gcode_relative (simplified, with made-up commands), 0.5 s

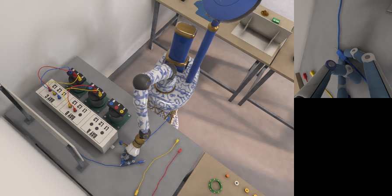R 666 -18 18, 67 -21 -71, -68 21 -71, 20, tips 0 28 100, 14 3 145, -11 2 143. Base. Camera 963 143 1488, -47 -13 -87, -42 91 8

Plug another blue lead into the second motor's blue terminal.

G91 G1 X2.2 Y-0.2 Z42.3 A0.2 B1.9 C-1.0 S5.0
